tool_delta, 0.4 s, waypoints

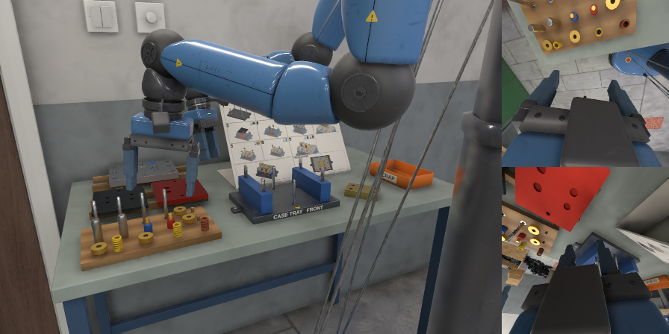R -115 260 901, 19 96 -22, 41 12 90, 44. L -163 220 571, -13 99 0, 99 13 0, 94. Base. Camera 384, 0 31 95, 100 1 0

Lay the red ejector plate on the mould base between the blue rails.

R501500500500499500500 L500499500500500499500 B558555498
